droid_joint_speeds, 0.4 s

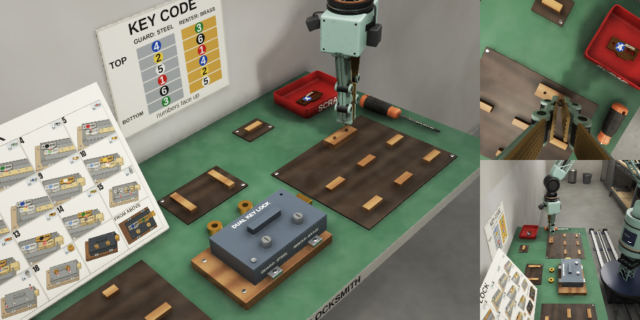R joints 17 39 108 0 33 -5, 738 -212 67, 0 0 -100, -20 -98 0, 7. Torso joints 89. Base. Camera 619 887 750, 26 -77 -59, -96 -26 -8

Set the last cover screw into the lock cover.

[-0.20, -0.13, -0.06, -0.01, 0.18, 0.48, 1.00, 0.000, 0.000, 0.000, 0.000]
